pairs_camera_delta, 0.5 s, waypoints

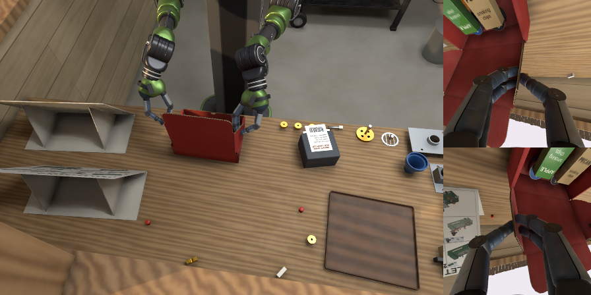R -200 -95 1071, 28 90 34, 95 -30 0, 0, tips 0 -9 144, 12 4 144, -12 7 146. L 64 -59 1037, -39 82 42, 84 50 -21, 0, tips 0 9 144, 12 -4 146, -12 -6 146. Base. Camera 1057, -4 -51 -86

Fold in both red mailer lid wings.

R: position x=+26 y=+0 z=+1 rotation rx=+0.7 ry=+10.3 rz=+17.7 thumb thumb_x=+0 thumb_y=+20 thumb_z=-11 index index_x=+0 index_y=-14 index_z=-7 middle middle_x=+0 middle_y=-18 middle_z=-9 | L: position x=-20 y=-6 z=+5 rotation rx=-0.8 ry=-8.5 rz=-14.7 thumb thumb_x=+0 thumb_y=-21 thumb_z=-12 index index_x=+0 index_y=+18 index_z=-10 middle middle_x=+0 middle_y=+15 middle_z=-8 | base forward=+0 left=+0 turn_left=+0.0
